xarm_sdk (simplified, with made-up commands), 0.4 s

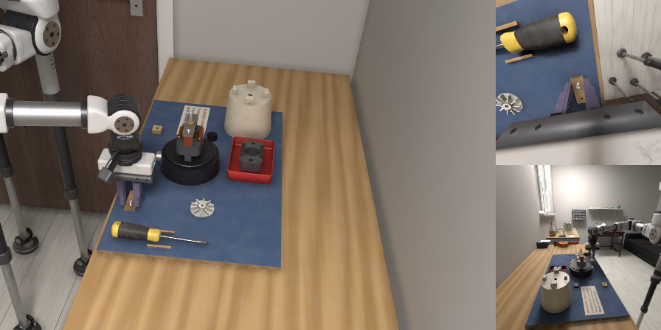R 604 -176 34, 0 0 -100, -95 -33 0, 21. Base. Camera 1122 -900 827, -26 75 -61, 92 38 8
arm.set_servo_cartesian([603.6, -176.5, 34.1, 179.8, 0.0, -71.0])
arm.set_gripper_position(159)
base.move(0.0, 0.0, 0.0)

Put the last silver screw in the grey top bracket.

arm.set_servo_cartesian([603.5, -176.5, 34.2, 179.8, 0.0, -71.0])
arm.set_gripper_position(0)
base.move(-0.1, -0.3, 0.0)
